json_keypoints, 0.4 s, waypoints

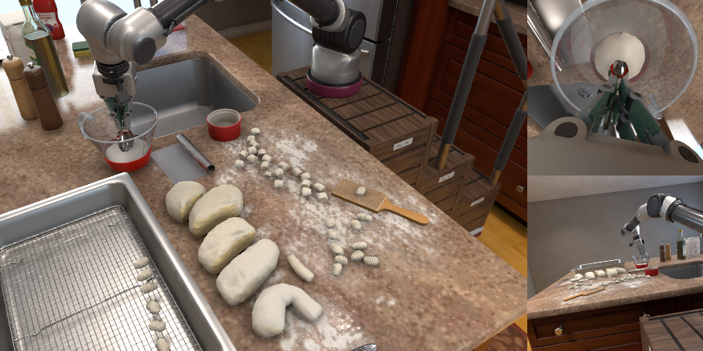R 963 38 1019, -1 -26 -97, 93 -36 9, 6. Camera 1112 968 1570, -38 -67 -64, -87 49 -1
{"arm": {"points": [964.2, 69.0, 1135.3, 950.9, 42.3, 1018.4, 974.6, 33.1, 1020.6]}}

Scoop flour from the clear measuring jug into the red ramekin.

{"arm": {"points": [962.3, 61.4, 1127.6, 958.3, 53.5, 1007.5, 977.0, 46.6, 1009.0]}}
